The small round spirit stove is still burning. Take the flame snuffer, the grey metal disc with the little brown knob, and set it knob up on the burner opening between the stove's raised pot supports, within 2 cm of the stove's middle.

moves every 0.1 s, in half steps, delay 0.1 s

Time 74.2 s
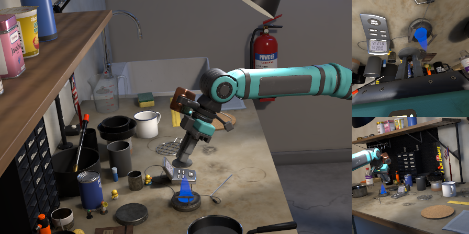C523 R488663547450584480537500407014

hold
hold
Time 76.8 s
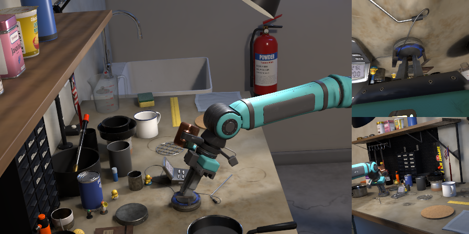C523 R489684535450584480537500407014

hold
hold
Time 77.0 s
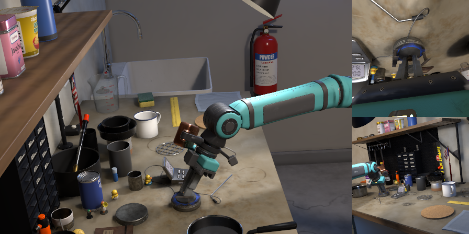C523 R489684535450584480537500407014

R504496501500500500513
hold
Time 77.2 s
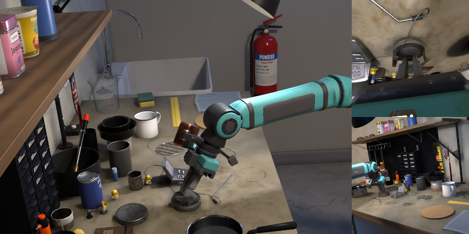C523 R489684535450584480537500407014

hold
hold
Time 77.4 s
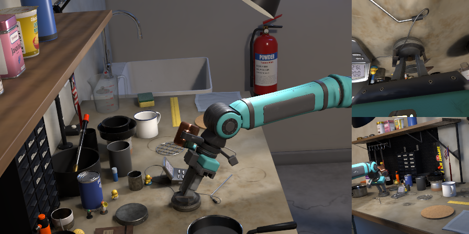C523 R489684535450585480537500407027

R501492503
R503480503
